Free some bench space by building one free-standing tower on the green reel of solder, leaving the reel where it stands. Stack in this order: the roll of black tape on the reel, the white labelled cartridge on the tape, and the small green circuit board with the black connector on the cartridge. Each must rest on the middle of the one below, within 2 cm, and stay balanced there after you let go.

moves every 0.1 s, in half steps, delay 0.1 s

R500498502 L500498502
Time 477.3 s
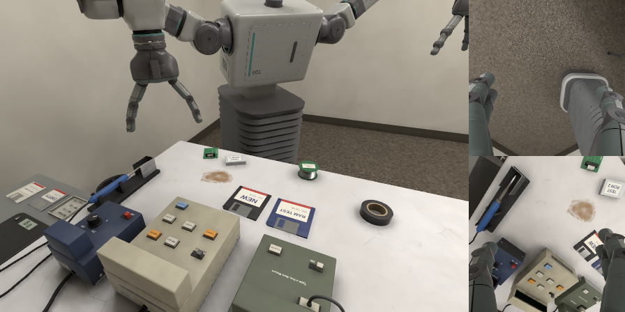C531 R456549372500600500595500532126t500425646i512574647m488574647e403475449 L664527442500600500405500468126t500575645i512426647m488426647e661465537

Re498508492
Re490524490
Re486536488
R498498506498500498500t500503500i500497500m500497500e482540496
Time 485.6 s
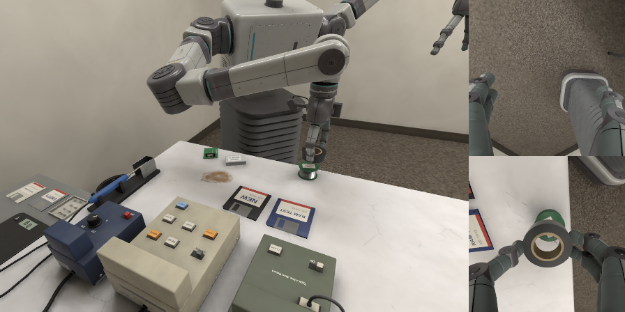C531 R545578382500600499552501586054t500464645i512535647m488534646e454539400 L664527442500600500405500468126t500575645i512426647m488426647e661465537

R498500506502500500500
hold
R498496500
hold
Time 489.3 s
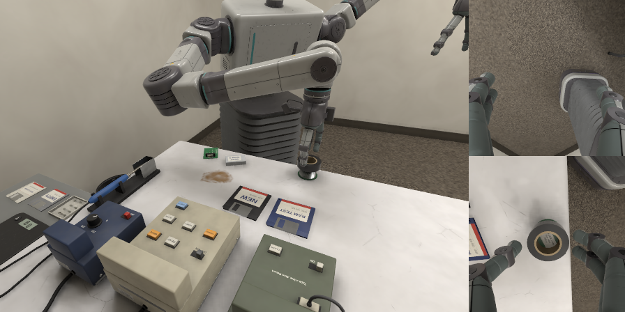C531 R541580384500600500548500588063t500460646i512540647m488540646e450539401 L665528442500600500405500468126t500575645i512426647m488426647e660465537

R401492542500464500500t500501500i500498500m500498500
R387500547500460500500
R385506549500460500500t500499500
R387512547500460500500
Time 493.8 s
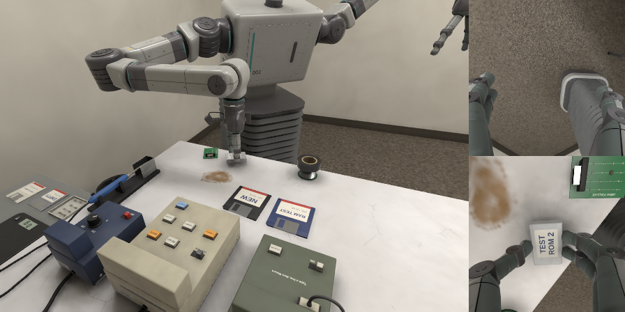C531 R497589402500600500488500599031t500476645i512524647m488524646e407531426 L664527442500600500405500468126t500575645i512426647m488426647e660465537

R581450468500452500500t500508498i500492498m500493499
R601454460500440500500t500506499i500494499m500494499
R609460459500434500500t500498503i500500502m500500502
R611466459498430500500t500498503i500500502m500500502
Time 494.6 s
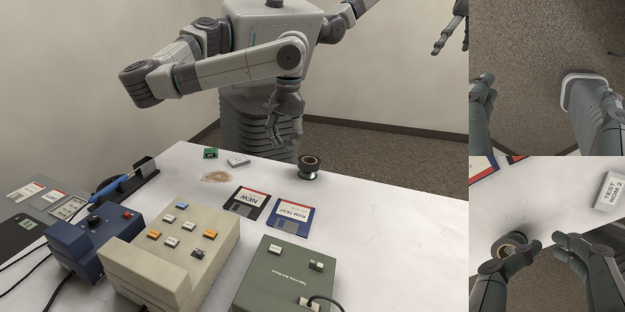C531 R528576389499600500432499573011t500486645i512513647m488514647e436536405 L665528442500600500405500468126t500575645i512426647m488426647e661465537

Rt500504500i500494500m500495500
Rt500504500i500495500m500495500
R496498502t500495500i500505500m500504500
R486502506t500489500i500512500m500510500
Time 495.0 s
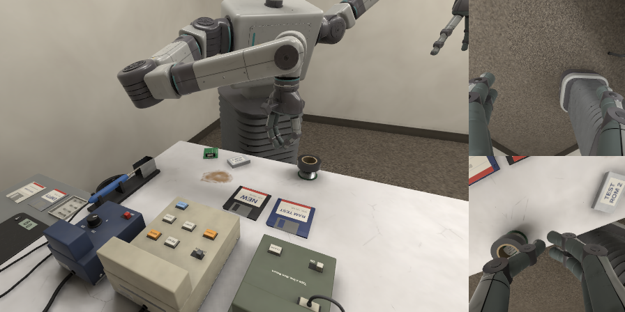C531 R527576389500600500431500573000t500491645i512507647m488509647e436536405 L665527442500600500405500468126t500575645i512426647m488426647e660465537

R472506511500502500500t500483500i500518500m500516500
R448512519500508500500t500482500i500519500m500518500
R425518528500516500500t500481500i500519500m500519500
R409522534500524500500t500486500i500515500m500515500
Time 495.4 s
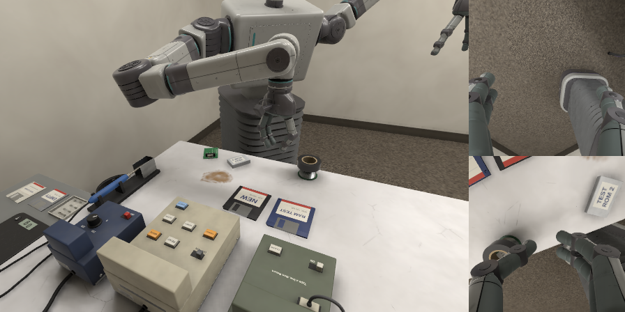C531 R520578392500600500434500575036t500472645i512526647m488525647e426535410 L665527442500600500405500468126t500575645i512426647m488426647e661465537

R403526536500528500500
R411528532500528500500m500505500
R431528524500524500500
R456524515500516500500
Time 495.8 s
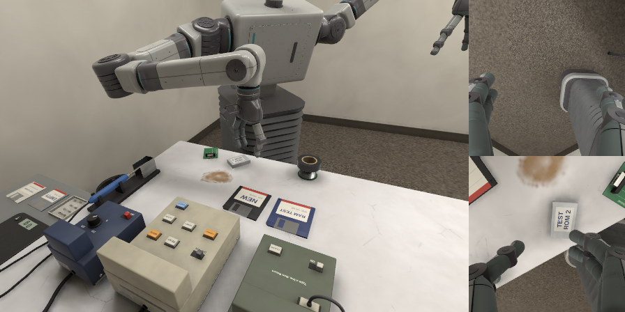C531 R501584399500600500450500587059t500462645i512537647m488537647e409531424 L664527442500600500405500468126t500575645i512426647m488426647e661465537

R476518509500508500500
R490510504
R498502502
hold
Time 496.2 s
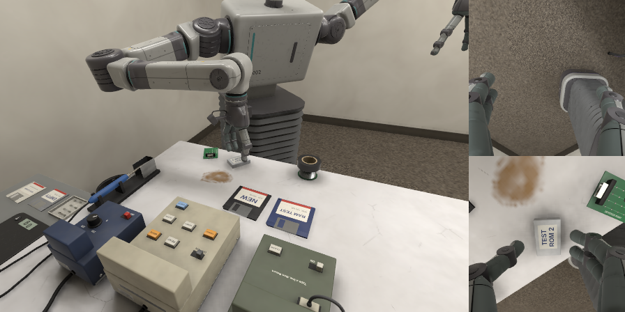C531 R497588400500600500455500589059t500461645i512537647m488538647e406530427 L664527442500600500405500468126t500575645i512426647m488426647e661465537

hold
R500504502
R500514504t500503500i500497500m500497500
R500522504t500502500i500498500m500498500
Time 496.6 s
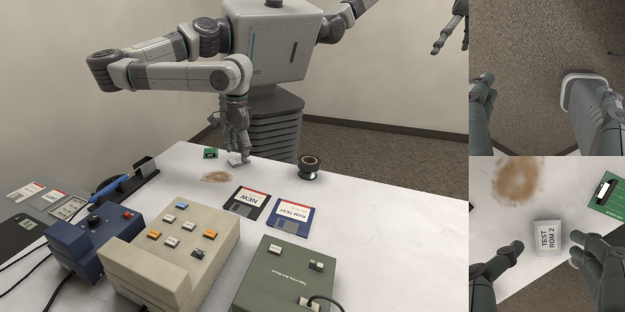C531 R497590400500600500455500589059t500462645i512537647m488538647e406531427 L664527442500600500405500468126t500575645i512426647m488426647e661465537

R500522504t500506499i500495499m500496499
R500518502500500500500t500504500i500496500m500496500
R500510502t500504500i500495500m500495500
R500504502i500498500m500499500
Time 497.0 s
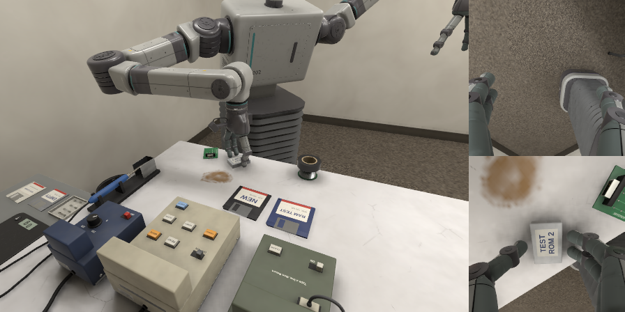C531 R497594401500600500455500589049t500467645i512532647m488533646e407532427 L664527442500600500405500468126t500575645i512426647m488426647e661465537

Rt500507499i500495499m500495499
Rt500501500i500499500m500499500
Rt500504500i500496500m500496500
Rt500500501i500499501m500499501
Rt500504500i500493500m500494500
Rt500504500i500495500m500491500
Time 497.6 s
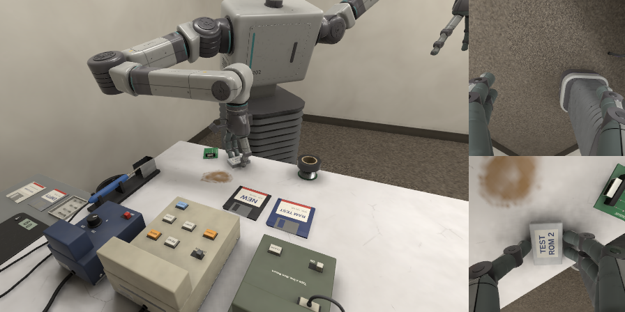C531 R497594401500600500455500589041t500471645i512528647m488529646e407532427 L664527442500600500405500468126t500575645i512426647m488426647e661465537

Rt500505500i500498500m500495500
Rt500502500i500498500m500499500
Rt500507498i500495499m500497499
Rt500512497i500491498m500493498
Rt500513496i500490497m500491497
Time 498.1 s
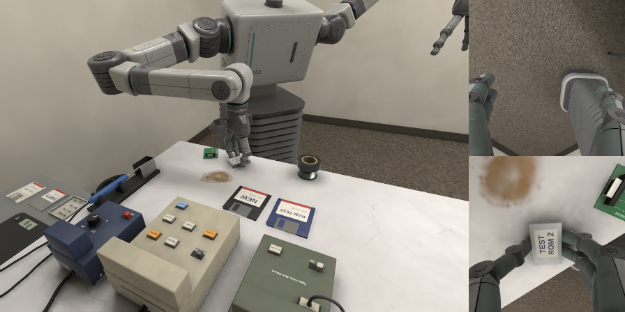C531 R497594401500600500455500589036t500473645i512526647m488526646e407532427 L664527442500600500405500468126t500575645i512426647m488426647e661465537

Rt500513496i500489497m500490497
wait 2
R500488502
R502478500
R512464496500494500500
R528454491500484500500
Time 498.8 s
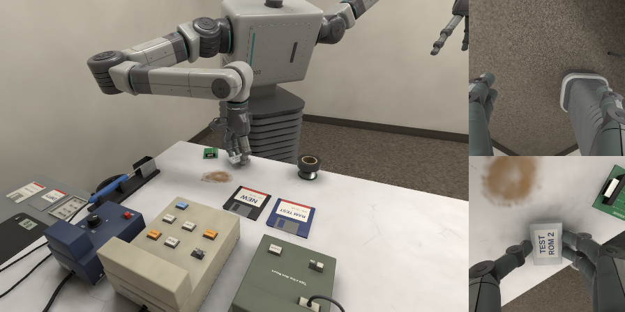C531 R497591400500600500454500589035t500473645i512526647m488526646e408532426 L664527442500600500405500468126t500575645i512426647m488426647e661465537

R552450479500468500500
R577450472500452500500e578516432
R595454464500440500500e596514424
R605458460500432500500e608510424
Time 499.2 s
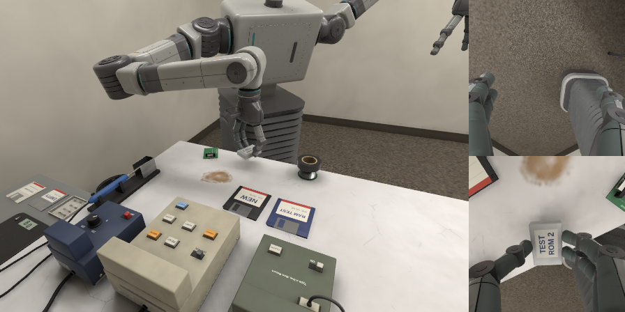C531 R510582396500600500433500574035t500473645i512526647m488526646e422535413 L664527442500600500405500468126t500575645i512426647m488426647e660465537

R609466460500428500500
R611470461498428500500
R603478462498432498500
R589488466498442498500
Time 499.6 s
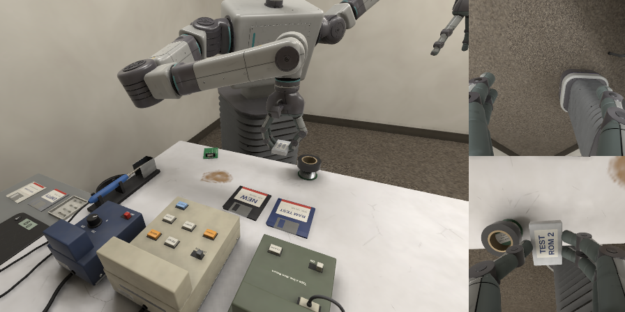C531 R533575387499600501405499532035t500473645i512526647m488526646e445535401 L665527442500600500405500468126t500575645i512426647m488426647e660465537

R563498475498460498500
R536504487498478500500
R514504494500490500500
R502500498500496498500
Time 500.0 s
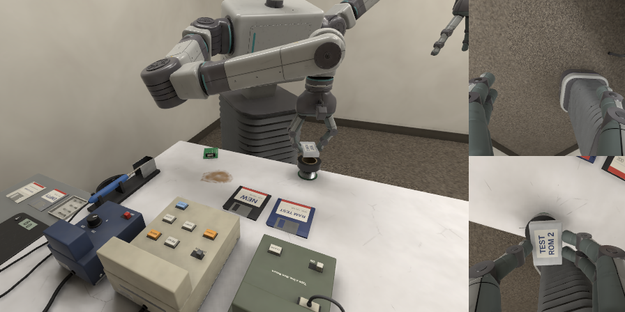C531 R545575382499600500400499506035t500473645i512526647m488526646e455534398 L665528442500600500405500468126t500575645i512426647m488426647e660465537

R498498500
hold
R498500502
R496508502
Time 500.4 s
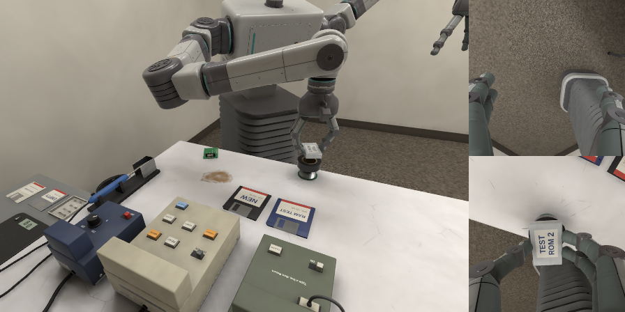C531 R545576382500600500400500506035t500473645i512526647m488526646e454535399 L664527442500600500405500468126t500575645i512426647m488426647e660465537

R496518502
R496522502
R498520502
R498514502
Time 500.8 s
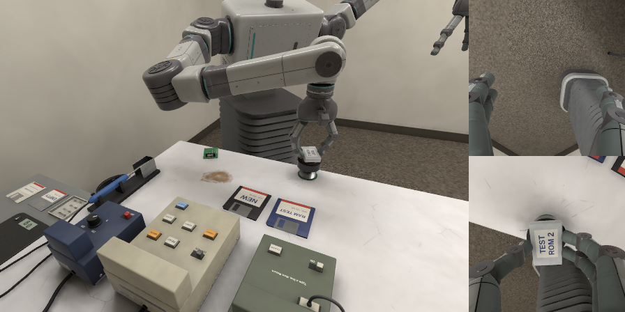C531 R545580382500600500400500506035t500473645i512526647m488526646e454536399 L665527442500600500405500468126t500575645i512426647m488426647e660465537

R498510502t500509497i500492498m500493498
Rt500503499i500497499m500498499
Rt500499500i500501500m500501500
Rt500499500m500501500
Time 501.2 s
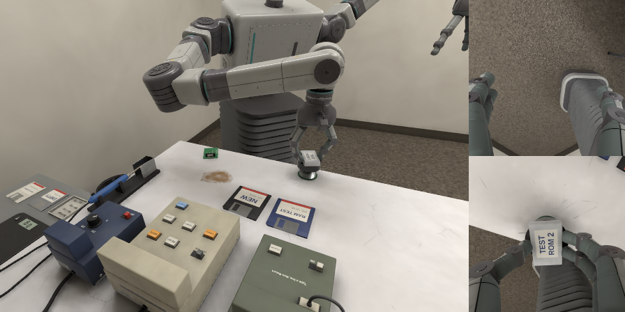C531 R545582382500600500400500506039t500471645i512527647m488527646e454537399 L665527442500600500405500468126t500575645i512426647m488426647e660465537

Rt500498500i500502500m500502500
Rt500498500i500503500m500503500
Rt500494500i500507500m500506500
Rt500494500m500506500
Ri500506500
R498496502i500502500
